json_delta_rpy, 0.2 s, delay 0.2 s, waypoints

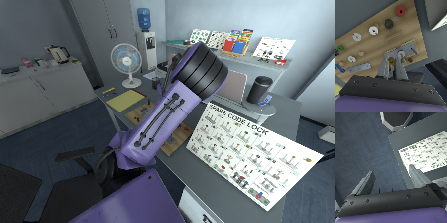R 461 -164 462, 0 0 -100, 0 100 0, 94. L 363 482 124, 0 0 -100, -43 -90 0, 18. Base. Head 56 42. Camera 97 70 627, 42 62 -67, 83 -56 0

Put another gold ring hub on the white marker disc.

{"right": {"position": {"x": -0.3, "y": -1.4, "z": -0.3}, "rotation": {"roll": 0.1, "pitch": 0.0, "yaw": 0.0}}, "left": {"position": {"x": -23.9, "y": -32.3, "z": 6.7}, "rotation": {"roll": -0.1, "pitch": 0.3, "yaw": 32.0}, "grip": 0.00}, "base": {"forward": 0.1, "left": 0.0, "turn_left": -0.1}, "head": {"pan": -0.4, "tilt": -0.1}}
